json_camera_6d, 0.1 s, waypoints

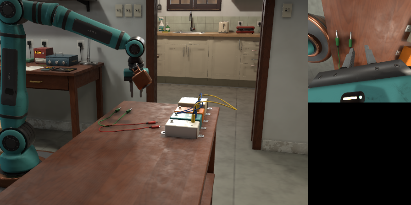R -83 -38 1505, -1 93 37, 100 -1 4, 31. Camera 452, 0 -96 -26
{"arm": {"position": [-0.083, -0.038, 1.505], "rotation": [-0.042, -0.367, 0.929, 0.999, -0.010, 0.041], "gripper": 0.031}}

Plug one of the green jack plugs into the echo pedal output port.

{"arm": {"position": [-0.130, -0.029, 1.518], "rotation": [0.158, -0.595, 0.788, 0.986, 0.049, -0.161], "gripper": 0.031}}
